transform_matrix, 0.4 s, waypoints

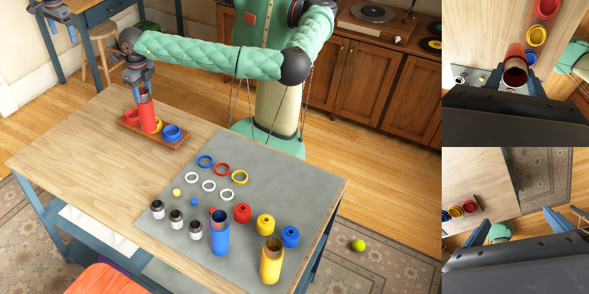R 781 -497 328, 0 0 -100, 0 -100 0, 110. L 812 -47 257, 0 0 -100, -100 -9 0, 47. Base. Camera 1510 827 1080, -56 -43 -71, -60 80 -1
right matrix: 1.000 -0.001 0.002 0.781 -0.001 -1.000 0.000 -0.497 0.002 0.000 -1.000 0.328; gripper: 0.110
left matrix: 0.092 -0.996 0.000 0.812 -0.996 -0.092 0.004 -0.047 -0.004 0.000 -1.000 0.257; gripper: 0.047
base: 0.000 0.000 0.000

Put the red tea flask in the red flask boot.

right matrix: 1.000 -0.001 0.003 0.781 -0.001 -1.000 -0.001 -0.497 0.003 0.001 -1.000 0.328
left matrix: 0.091 -0.996 0.001 0.756 -0.996 -0.091 0.002 -0.203 -0.002 -0.001 -1.000 0.236; gripper: 0.036
